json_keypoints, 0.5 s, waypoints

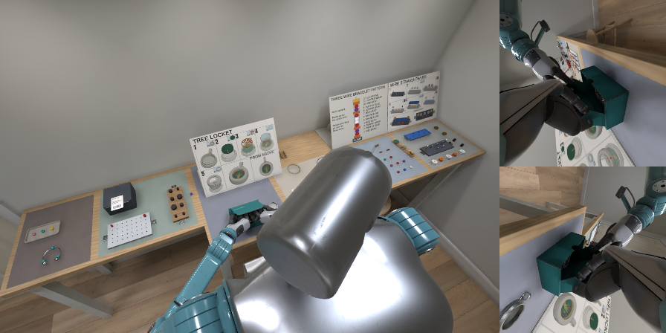R 440 -63 89, 87 -3 -50, 2 100 -2, 3, tips 15 35 124, 21 49 125, 5 57 124. L 443 56 89, 87 -3 -50, 4 100 2, 3, tips 15 -35 124, 21 -50 125, 4 -57 124. Base. Camera -36 188 966, 61 -25 -75, -38 -93 0
{"right": {"points": [335.8, -59.9, 148.6, 439.5, -74.5, 89.0, 440.0, -51.7, 88.6], "thumb": [15.0, 35.3, 124.0], "index": [21.4, 49.2, 124.8], "middle": [4.6, 57.0, 124.3]}, "left": {"points": [339.0, 59.4, 148.5, 443.5, 67.7, 88.9, 442.6, 44.9, 88.6], "thumb": [14.6, -35.4, 123.6], "index": [21.2, -49.6, 125.0], "middle": [4.2, -56.9, 124.3]}, "base": [0.0, 0.0, 0.000]}

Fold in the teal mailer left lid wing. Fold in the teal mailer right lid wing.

{"right": {"points": [336.6, -60.1, 147.7, 440.2, -77.5, 88.0, 440.8, -49.8, 87.5], "thumb": [15.0, 32.6, 123.5], "index": [21.7, 52.0, 124.7], "middle": [4.6, 59.9, 124.3]}, "left": {"points": [339.5, 59.9, 147.7, 443.8, 67.1, 88.0, 443.1, 47.1, 87.6], "thumb": [15.0, -36.3, 123.0], "index": [20.5, -46.6, 124.3], "middle": [4.2, -57.3, 124.4]}, "base": [-0.1, -0.1, 0.000]}
